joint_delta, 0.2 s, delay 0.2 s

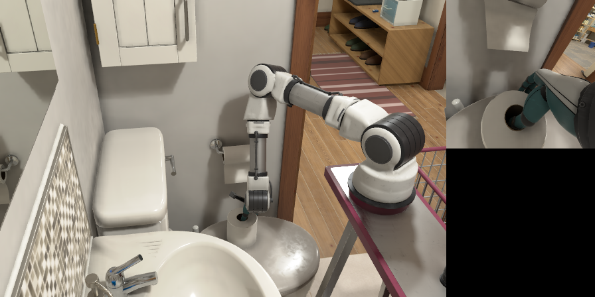R joints 58 83 22 119 48 -71 31, 567 -438 525, 27 -18 -95, -55 -83 0, 63, tips 15 8 124, 21 86 125, 4 86 125, -13 88 122. Camera 825 758 1634, -12 -82 -55, -99 14 0

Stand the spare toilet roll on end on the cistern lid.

R500500500500500500500485t500508500i500491500m500491500r500492500
